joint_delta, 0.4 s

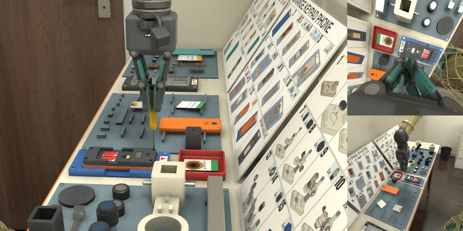R joints 125 30 41 117 -72 -52 158, 638 -116 124, -1 0 -100, -100 0 1, 6. Torso joints 676. Base. Camera 726 -852 404, -7 92 -39, 100 7 0

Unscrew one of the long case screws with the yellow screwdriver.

R471524537501470467124494 B500500500
